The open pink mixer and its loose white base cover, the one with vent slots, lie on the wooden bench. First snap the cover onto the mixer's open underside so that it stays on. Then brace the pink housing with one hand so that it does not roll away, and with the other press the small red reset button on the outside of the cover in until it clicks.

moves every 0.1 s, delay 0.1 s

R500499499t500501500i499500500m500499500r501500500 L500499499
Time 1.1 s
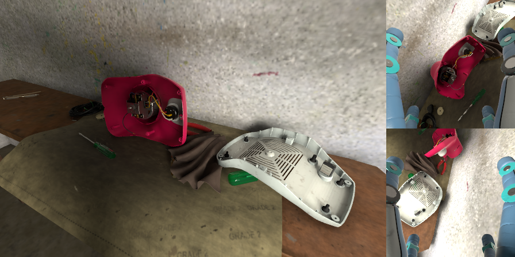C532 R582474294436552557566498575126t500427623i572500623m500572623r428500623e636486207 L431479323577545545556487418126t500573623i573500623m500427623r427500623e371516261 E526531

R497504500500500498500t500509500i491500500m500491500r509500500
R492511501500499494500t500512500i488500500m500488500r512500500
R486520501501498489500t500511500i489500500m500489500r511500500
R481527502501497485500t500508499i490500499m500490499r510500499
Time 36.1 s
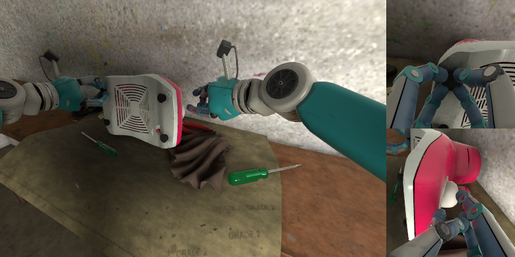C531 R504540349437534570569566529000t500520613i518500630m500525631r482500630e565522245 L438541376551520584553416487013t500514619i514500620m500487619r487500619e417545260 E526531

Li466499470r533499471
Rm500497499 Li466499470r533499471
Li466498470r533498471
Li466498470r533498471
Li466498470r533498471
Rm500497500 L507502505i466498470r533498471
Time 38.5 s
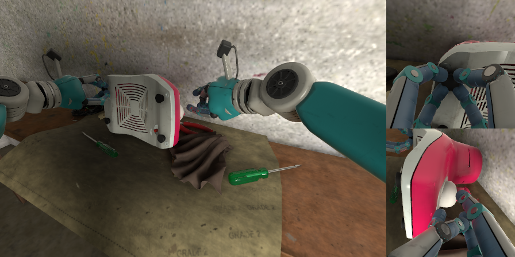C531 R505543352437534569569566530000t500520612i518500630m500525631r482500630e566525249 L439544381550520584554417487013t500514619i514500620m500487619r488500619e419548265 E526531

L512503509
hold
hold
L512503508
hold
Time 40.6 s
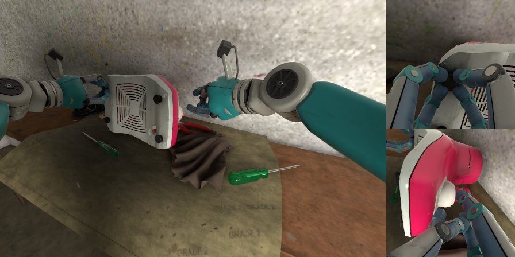C531 R505543352437534569569566530000t500520612i518500630m500525631r482500630e567525249 L439544383550519585554417487013t500513618i514500620m500487619r488500618e419548267 E526531

L516504510
L514503508
L511503506
L509502503
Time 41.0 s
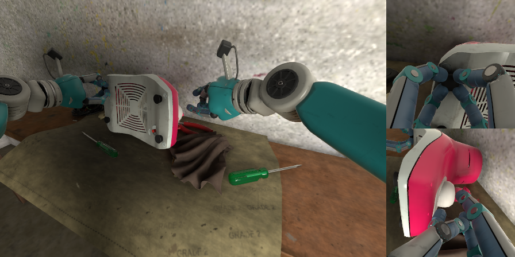C531 R505543352437534569569566530000t500520612i518500630m500525631r482500630e566525249 L439544382550520584554417487013t500513618i514500620m500487619r488500618e419548266 E526531

Rm500497499 L506501501
L504501499
L502501498
Rm500497499 L501500497
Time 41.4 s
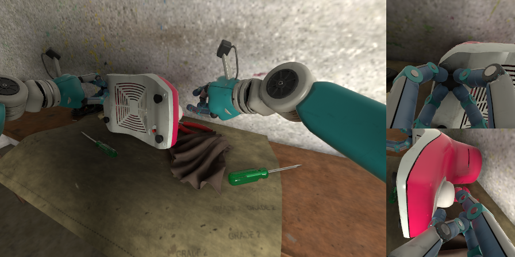C532 R504540349437535570569566529000t500520612i518500630m500524631r482500630e564522245 L438540378551520584554417487013t500514619i514500620m500487619r488500618e417545262 E526531

L501499498
hold
Rm500497500
hold
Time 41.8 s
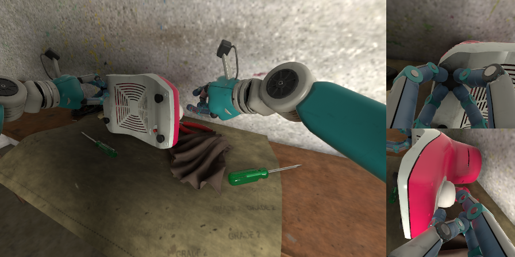C532 R504540349437535570569566529000t500520612i518500630m500524630r482500630e564522244 L438541378551520584553416487013t500514619i514500620m500487619r488500619e417545261 E526531

L500499499
L500499498
L499499497
L498498496
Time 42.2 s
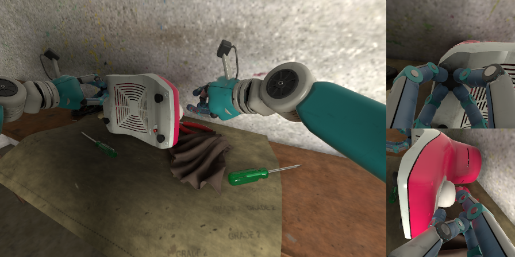C532 R504540349437535570569566529000t500520612i518500630m500525631r482500630e564522244 L438541377551520584553416487013t500514619i514500620m500487619r488500619e417545261 E526531

L497498496
L497497496i466500470
L497497496
hold
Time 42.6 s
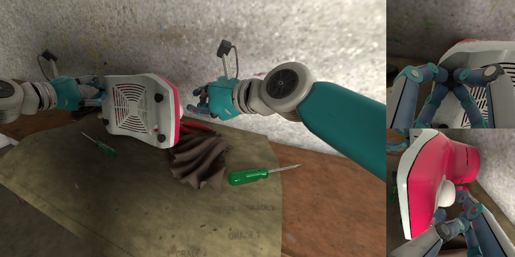C532 R504541349437535570569566529000t500520612i518500630m500525631r482500630e564522244 L437541376551520584553416488013t500514619i513500620m500487619r487500619e416545260 E526531

hold
L498496498
hold
Lt500479485i468500474m500532473r531500473
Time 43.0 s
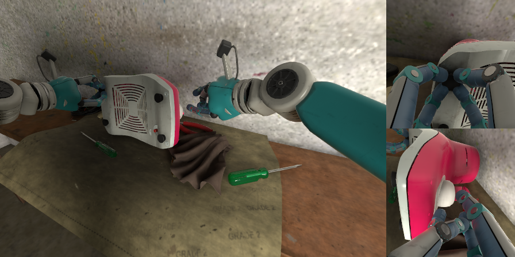C532 R504540349437535570569566529000t500520612i518500630m500525631r482500630e564522244 L437541376551520584553416488013t500514619i513500620m500487619r487500619e416545259 E526531

L499497499t500484490i474500482m500526482r526500481
L500497500t500489494i480500488m499520488r520500487
L500497501t500491496i484500492m499517491r516500491
L501497502t500493497i487500494m499514493r514500493
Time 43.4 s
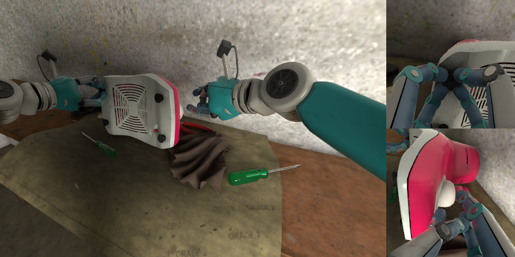C532 R504540349437535570569566529000t500520612i518500630m500525631r482500630e564522244 L437541376551520584553416488014t500514619i514500620m500487619r487500619e416545259 E526531

Rm500497499 L501498502t500494497i489501494m499512494r512501493
Lt500495497i490501495m499510495r511501494
L501499501t500496498i491501496m499509496r510501495
Li492501496m499508496r509501495
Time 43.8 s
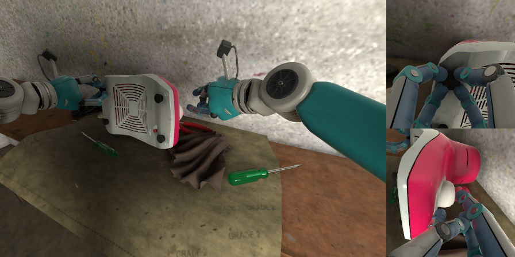C532 R504540349437535570569566529000t500520612i518500630m500524630r482500630e564522245 L437541376551520584553416488015t500515620i514500621m500487620r486500620e416545260 E526531

Rm500497500 Lt500496498i493501497m499508497r508501496
Lt500497498i493501497m499507497r508501496
Lt500498499i495501498m499506498r506501497
L501499500t500499500i498501499m499503499r504501498
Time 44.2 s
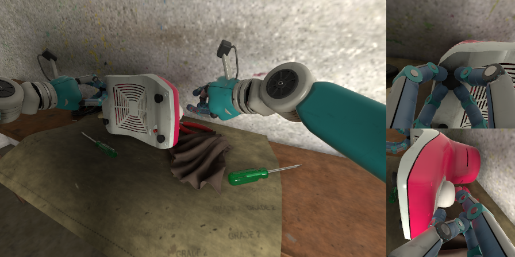C532 R504540349437535570569566529000t500520612i518500630m500525631r482500630e564522245 L437541376551520584553416488016t500516620i515500621m500487620r486500620e416545260 E526531

L500499499t500501500i500501500m499501500r502501499
L500499499t500502501i501501501m499499501r501501500
L499498498i502501501m499499501r500501500
Lt500502501i499500500r499500501
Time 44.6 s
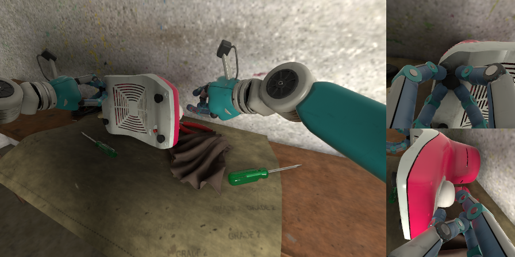C532 R504540349437535570569566529000t500520612i518500630m500525631r482500630e564522244 L437541376551520584553416488019t500517621i517500622m500485621r485500621e416545259 E526531

Lt500502501i500500499r499500501
L500499499t500502501m500499500r499500501
Rm500497499 Li501500500r499500500
Lt500500501i499500500m500501500r501500500
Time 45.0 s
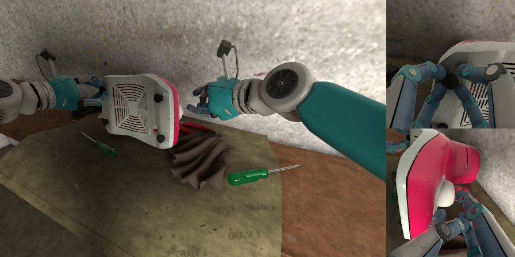C532 R504540349437535570569566529000t500520612i518500630m500525631r482500630e564522245 L437541376551520584553416488022t500519622i517500621m500484622r483500622e416545259 E526531

Lr501500500
Rm500497499 Li499500500r500500501
R497499499 L500499499t500501500i501500501m500501500r499500501
R493499497e500500500 Lt500503500i504500501m500496501r495500501
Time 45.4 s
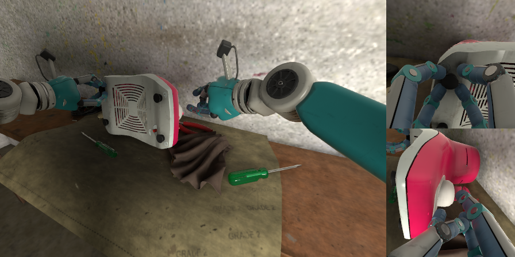C532 R503540349437535570569566529000t500520612i518500630m500524630r482500630e564522245 L437541376551520584553416488023t500519623i517500622m500483622r483500622e416545259 E526531

R491499496m500497500e501499501 L500498499t500505500i507500501m500493501r492500501
R491499497e500498502 L499498499t500505500i508500501m500492501r492500501
R491500498e499497502 L499499499m500492501
R492500499e499497503 L498499499
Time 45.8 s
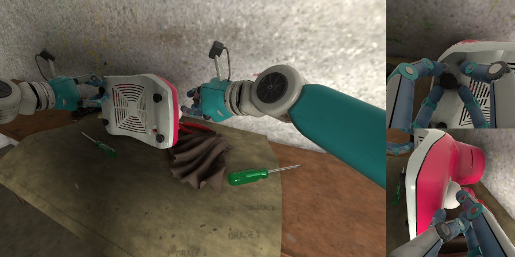C532 R499541347437535570569566529000t500520612i518500630m500525631r482500630e564521245 L436541375551520584553416488035t500525623i524500623m500476623r476500623e416545259 E526531

R494500500e500496504 L499498498i501500500m500498500
R495499501e501496504
R495498501e499497503 Lm500501500
R496499501r497500501e498498502
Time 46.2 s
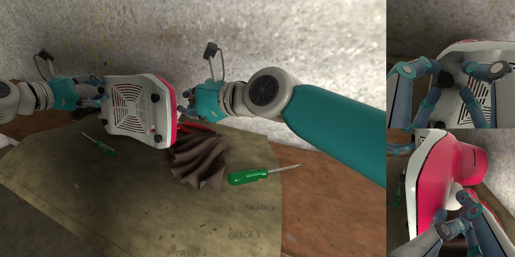C532 R498541348437535570569566529000t500520612i518500630m500525631r484500630e564519247 L436541375551520584553416488037t500525623i525500623m500474623r475500623e416545259 E526531

R496499500 L499498499
Rr496500501
hold
Rr495500501
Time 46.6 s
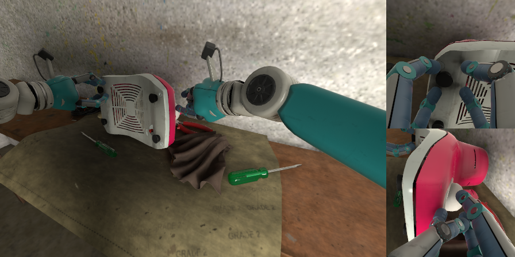C532 R497541348437535570569566529000t500520612i518500630m500525631r484500630e564519247 L436540375551520584553416488037t500525623i525500623m500475623r475500623e416545259 E526531

hold
Rr495500501 L498498497
Rr494500501 L496497493
L496498491
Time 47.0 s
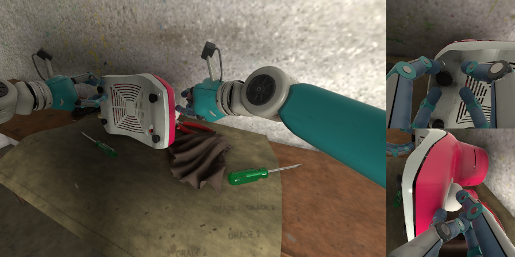C532 R497541348437535570569566529000t500520612i518500630m500525631r484500630e564519247 L435540374551520584553416488037t500525623i525500623m500475623r475500623e415545257 E526531

Rm500497499 L498499490t500499500i498500500m500502500r502500500
L504501488t500496500i495500500m500505500r505500500
Rr495500501 L511505487m500505500r505500500
L517508488t500496500i495500500m500506500r506500500
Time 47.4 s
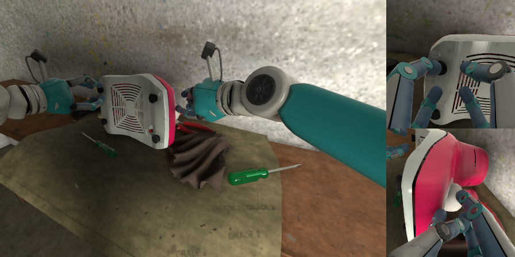C532 R497541348437535570569566529000t500520612i518500630m500524630r483500630e564519247 L436541369551520584553416488032t500523623i523500623m500477623r477500623e415546254 E526531

Rm500497500r496500501 L521512488t500496501i495500500m500506500r506500500
Rr495500501 L523512488t500496501i495500500m500506500r506500500
L523512489t500495500i495500500m500506500r506500500
Rr497500501 L522512492t500494500i495500500m500506500r506500500
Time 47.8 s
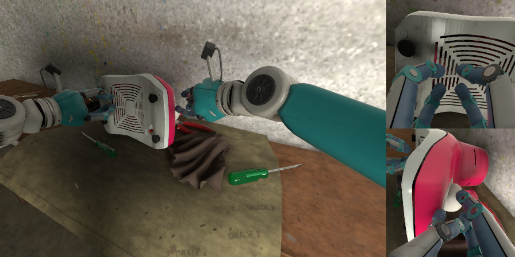C532 R497541348437535570569566529000t500520612i518500630m500525631r482500630e564519247 L447547364551520584553416488020t500518624i517500623m500484624r484500624e424548247 E526531

L522512495t500494500i495500500m500506500r506500500
L517508500t500495500i495500500m500506500r506500500
Rr496500501 L510502506t500494500i494500500m500506500r506500500
L504499507t500494499i494500499m500507499r506500499
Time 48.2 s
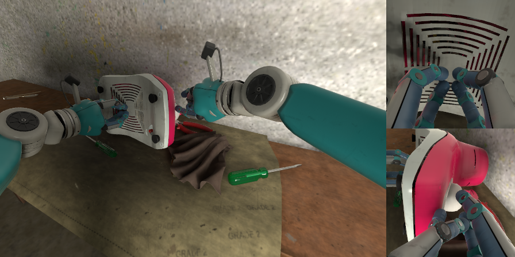C532 R497541348437535570569566529000t500520612i518500630m500525631r483500630e564519247 L454551364551520584553416488009t500512623i512500623m500490624r490500624e428548245 E526531

Rr495500501 L503499506t500494499i494500499m500507499r507500499
Rm500497499 L502499505t500494500i494500500
L502499505r505500499
R500499499 L502499504t500497498i496500498m500507497r507500497
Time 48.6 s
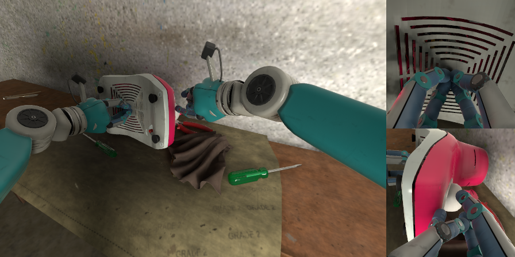C532 R497541348437535570569566529000t500520612i518500630m500525631r483500630e564519247 L456551366551520584553416488001t500507624i508500625m500493625r493500625e429548248 E526531

R501499498m500497499 L502499503t500494496i491500495m500510495r510500495
R503499498 L503499505
R505499498 L503499505
R507499498m500497500r501500500 L504499506t500494497
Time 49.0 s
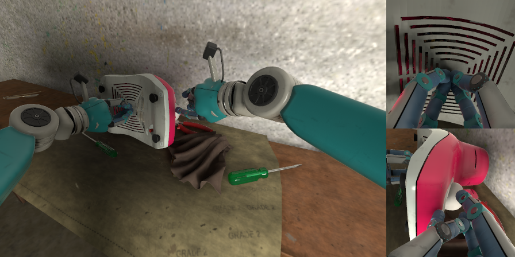C532 R498541347437534570569566529000t500521612i518500630m500524630r479500631e565520246 L456551367551520584553416488000t500507624i507500624m500494625r493500625e430548250 E526531

R509499499r503500500 L504499507
R509500501 L505499507
R508500501r503500499 L505500508i492500496m500509495
R506499501 L505500508r509500495
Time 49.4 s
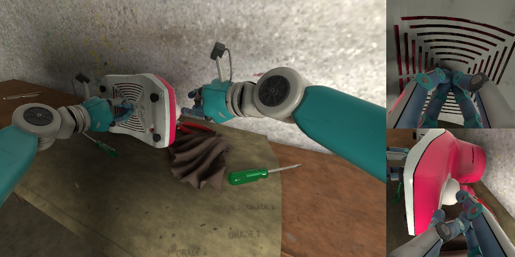C531 R501541347437534570569566529000t500521612i518500630m500525631r480500631e567520246 L456551368551521584553416488000t500507624i507500624m500494624r493500625e430548251 E526531

R505500501 L506499509m500508495
L507500510t500495497m500508496r508500496
R502500501 L508500511
Li493500496
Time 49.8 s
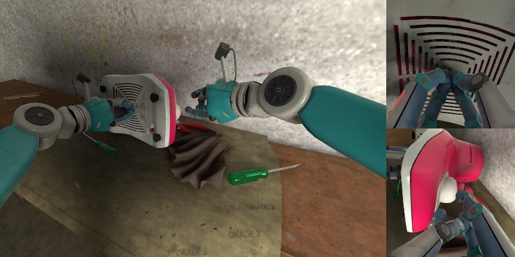C531 R504544350437534569569566530000t500521612i518500630m500525631r483500630e570524250 L457555372550521584553416489000t500507624i507500624m500494624r493500624e432551254 E526531

hold
Lm500507496r508500496
hold
hold
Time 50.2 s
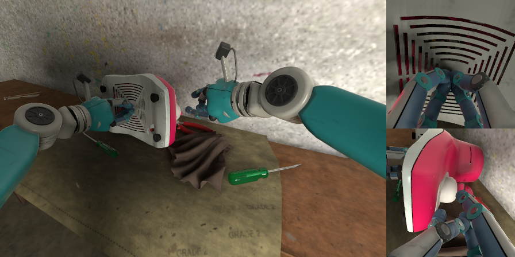C531 R504544350437534569569566530000t500521612i518500630m500525631r482500630e571524250 L457555372550521584553416489000t500507623i507500624m500493624r493500624e432551254 E526531

Lr507500497
R501501503
R501502504m500497499 Lt500494497i491500496m500510496r510500496
R501502504 Lt500481487i473500481m500527480r528500480
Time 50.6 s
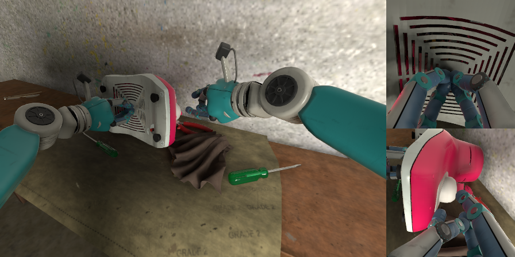C531 R504544351437534569569566530000t500521612i518500630m500525631r482500630e571524250 L457555372550521584553416489000t500507623i507500623m500493623r493500623e432551254 E526531

L508500511t500471476i461500462m500539461r540500461
L508499511t500468470i459500453m500542452r542500452
R501500502m500497500 Lt500469471i460500454m500541453r542500453
Lt500469472i460500455m500541454
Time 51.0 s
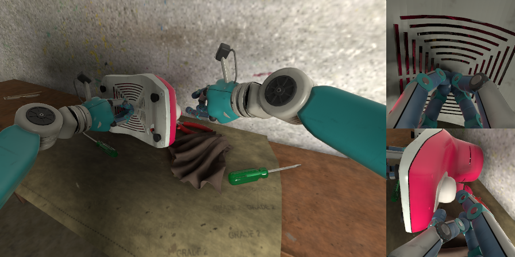C531 R504544351437534569569566530000t500521612i518500630m500525630r482500630e570523250 L457555372550521584553416489000t500504622i505500622m500495622r495500623e432551255 E526531

Lr542500454
L508499512m500541454
L509499513
hold
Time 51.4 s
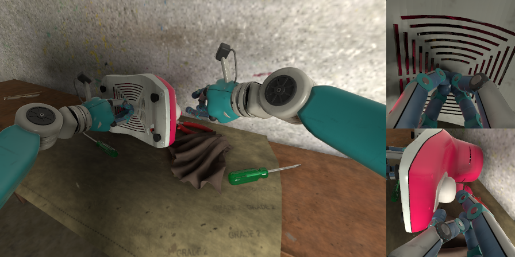C531 R504544351437534569569566530000t500521612i518500630m500525631r482500630e570523250 L457555372550521584553416489000t500504622i505500622m500495622r495500623e432551255 E526531

L510499514
L511499515t500472476i463500461m500539460r539500460
L511499516t500477482i468500472m500533471r534500471
Rm500497499 Lt500483488i475500481m500526480r526500480
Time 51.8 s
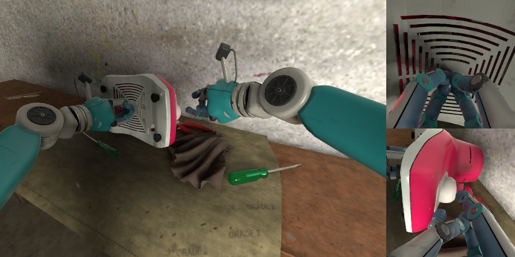C531 R504544351437534569569566530000t500521612i518500630m500525631r482500630e570524250 L457555372550521584553416489000t500505622i505500622m500495622r495500623e432551255 E526531

Lt500487492i481500488m500521487r521500487
Lt500476481i467500470m500534469r535500469
Rm500497499 Lt500469471i460500455m500541454r541500454
Lr542500454
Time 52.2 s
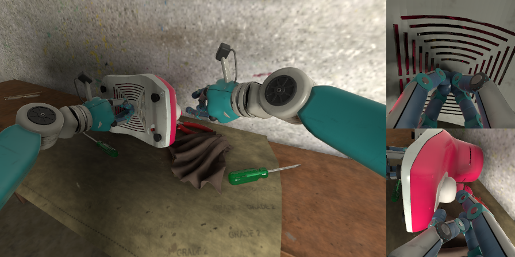C531 R504544351437534569569566530000t500521612i518500630m500525630r482500630e570524250 L457555373550521584553416489000t500505622i506500622m500495622r495500622e432551255 E526531

Lt500469472
Rm500497500
L512499517
hold
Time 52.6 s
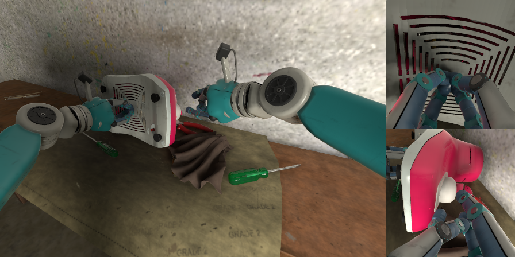C531 R504544351437534569569566530000t500521612i518500630m500525630r482500630e570524250 L457555373550521584553416489000t500504622i505500622m500495622r495500622e432551255 E526531

hold
L512499518
hold
Lt500470475i461500459m500540458r541500458
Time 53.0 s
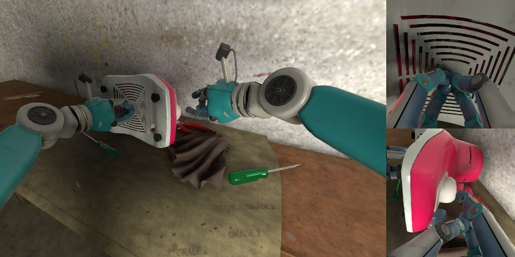C531 R504544351437534569569566530000t500521612i518500630m500525631r482500630e570524251 L457555373550521584553416489000t500504622i505500622m500495622r495500622e432551256 E526531

Lt500469472i460500455m500541454r542500454
hold
hold
L511499516
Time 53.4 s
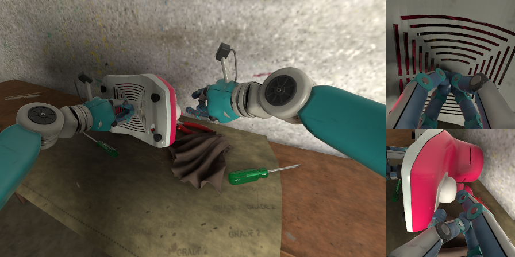C531 R504544351437534569569566530000t500521612i518500630m500525631r482500630e570524251 L457555373550521584553416489000t500504622i505500622m500495622r495500622e432551256 E526531

L509499513
L507499510
L505499507
L503499505
